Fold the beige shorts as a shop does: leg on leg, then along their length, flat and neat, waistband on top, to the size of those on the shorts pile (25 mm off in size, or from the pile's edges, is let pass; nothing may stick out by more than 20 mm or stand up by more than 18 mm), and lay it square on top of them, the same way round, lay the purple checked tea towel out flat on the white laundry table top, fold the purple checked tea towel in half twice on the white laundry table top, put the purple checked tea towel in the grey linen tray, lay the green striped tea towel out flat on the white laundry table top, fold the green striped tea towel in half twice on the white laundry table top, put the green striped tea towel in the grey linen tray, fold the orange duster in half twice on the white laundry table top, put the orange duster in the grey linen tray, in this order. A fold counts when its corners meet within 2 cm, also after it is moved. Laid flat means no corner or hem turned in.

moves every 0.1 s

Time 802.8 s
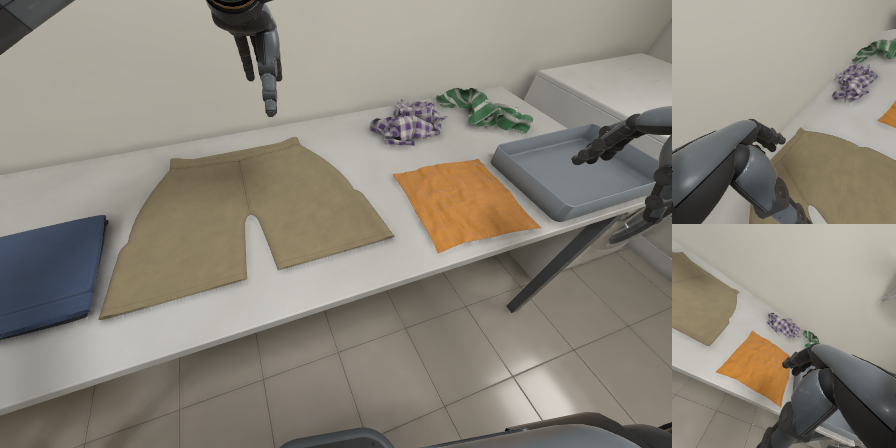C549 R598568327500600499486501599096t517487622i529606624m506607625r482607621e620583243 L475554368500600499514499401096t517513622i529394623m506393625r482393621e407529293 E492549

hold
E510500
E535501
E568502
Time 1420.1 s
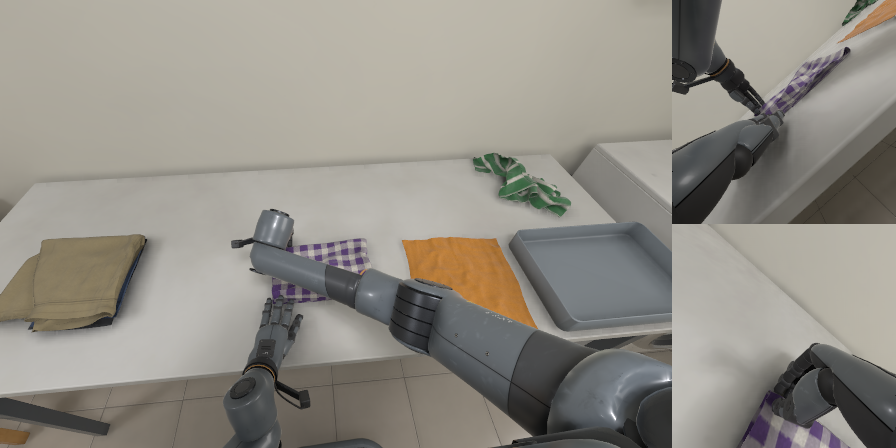C549 R460667375501600497485503599003t517536623i524556625m506556625r487555621e532601296 L469681314500596527499527404028t558397574i533357596m506347602r478355597e421618205 E493549

Rt500504500i499494500m500494500r501494499
Rt500505500i499494499m500494500r500494499
Rt500506500i499494499m500494500
Rt500505499i500496499m500498499r500498500
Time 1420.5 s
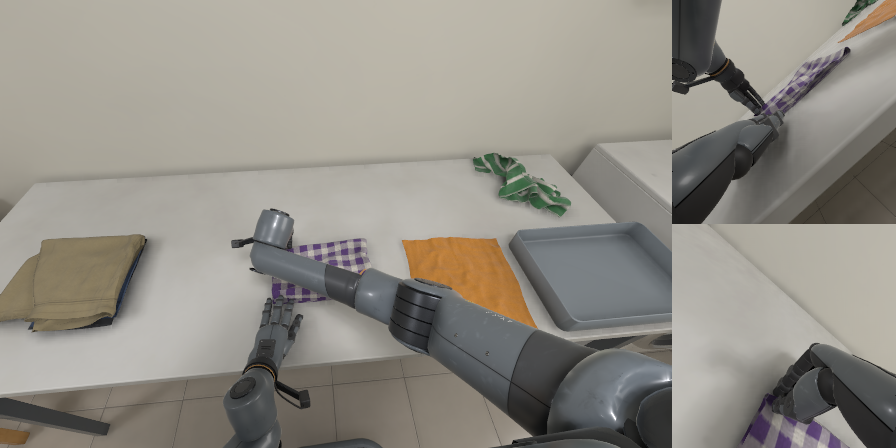C549 R460667375501600497485503599000t517536625i524553626m506551626r487548621e532601296 L469681314500596527499527404028t558397574i533357596m506347601r478355597e421618205 E493549

Rt501511496i499492497m500495497
R500501501t502517494i499489496m500493496
Rt502519494i499488496
hold
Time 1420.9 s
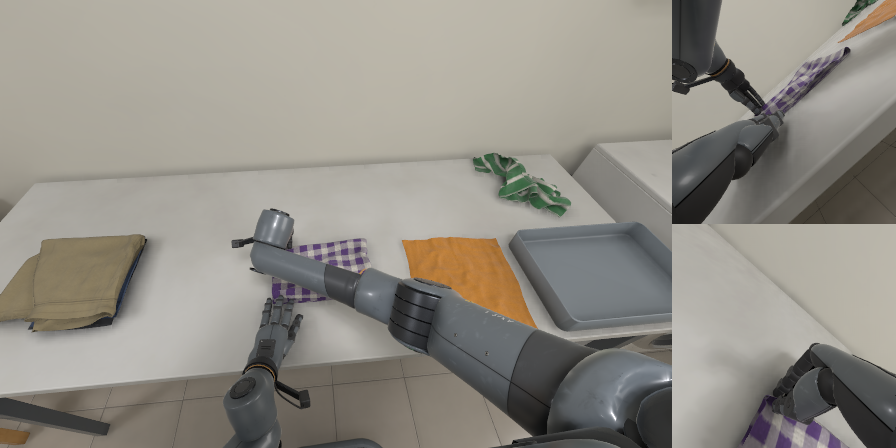C549 R460667375501600497485503599000t516536625i524552625m506551626r487548621e532600296 L469681314500596527499527404028t558397574i533357596m506347601r478355597e421618205 E493549

R500500500 Lm500505506
hold
hold
R500500501
R500499502 Lm500506506
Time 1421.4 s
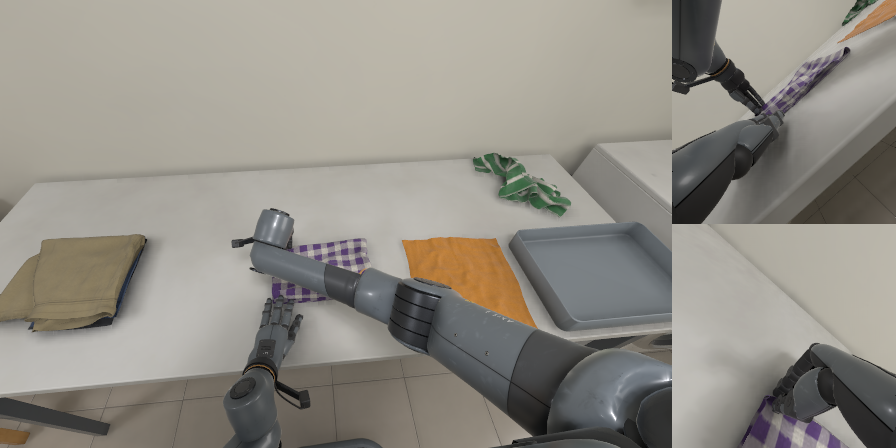C549 R460667375501600497485503599000t516537625i524552625m506551626r487548621e532600296 L469681314500596527499527404028t558397574i533357596m506347602r478355597e421618205 E493549

R500498503
R501498504
R501499505
R501500505
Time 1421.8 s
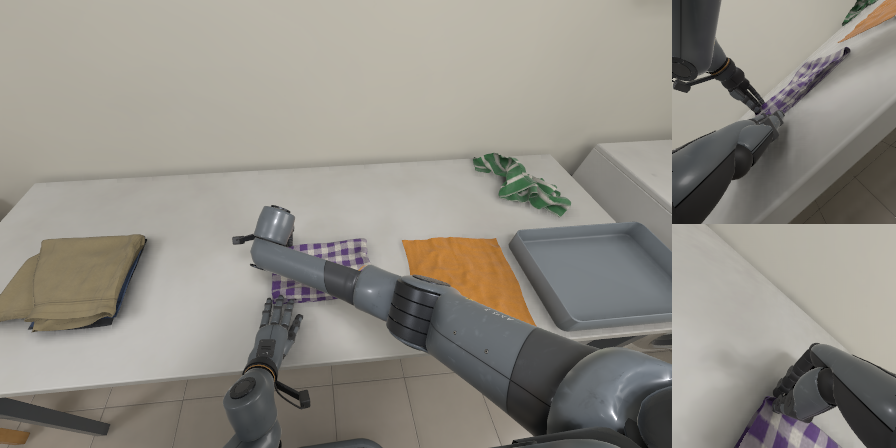C549 R460667377501600497485503599000t516537625i524552625m506551626r487548621e531599296 L469681314500596527499527404028t558397574i533357596m506347601r478355597e421618205 E493549

R501500504
R502500504
R502500504
R502500504
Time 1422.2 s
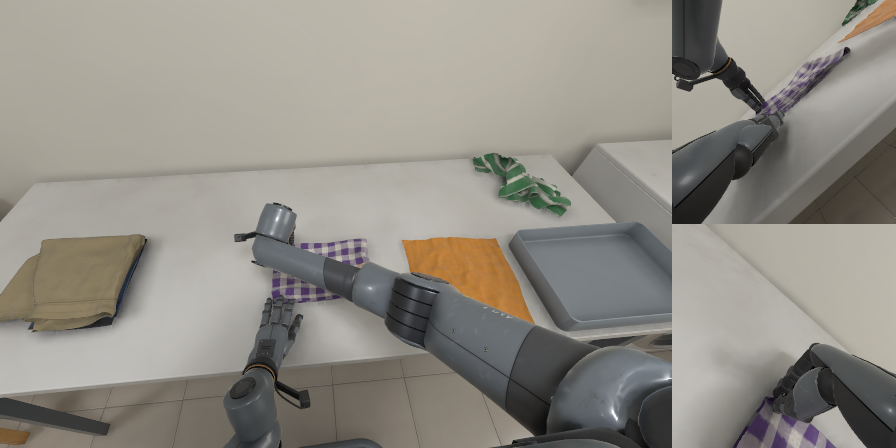C549 R461667379501600497485503599000t516537625i524552625m506551626r487548621e531599297 L469681314500596527499527404028t558397574i533357596m506347601r478355597e421618205 E493549

R501500503
hold
R500500501
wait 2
R501501502t503522492i499486494m500492496e504497504
